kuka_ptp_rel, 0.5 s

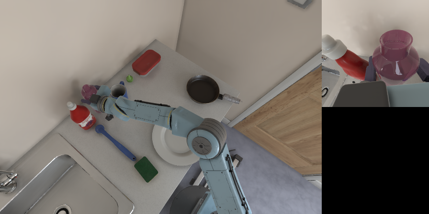R joints 31 55 43 74 -58 -12 24, 849 -34 157, 91 33 -26, 34 -94 0, 62. Torso joints 507. Camera 422 41 804, 22 -36 -91, -78 -62 5

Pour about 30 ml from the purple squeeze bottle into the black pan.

PTP_REL {A1 3.40, A2 -17.78, A3 -9.04, A4 21.96, A5 22.56, A6 -12.52, A7 -4.15}
GRIP(52.5)
